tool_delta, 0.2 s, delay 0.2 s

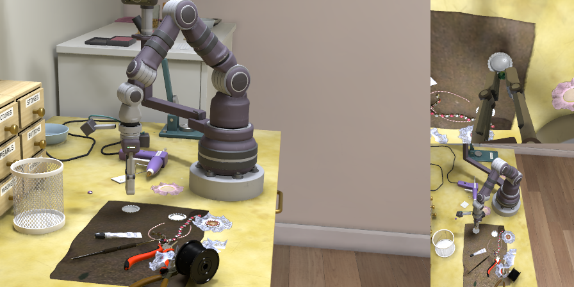R -156 467 1217, 0 100 0, -21 0 98, 9. Camera 1337, 1 29 96, 100 -4 0

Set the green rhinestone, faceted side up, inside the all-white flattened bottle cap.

R499499508500500500497
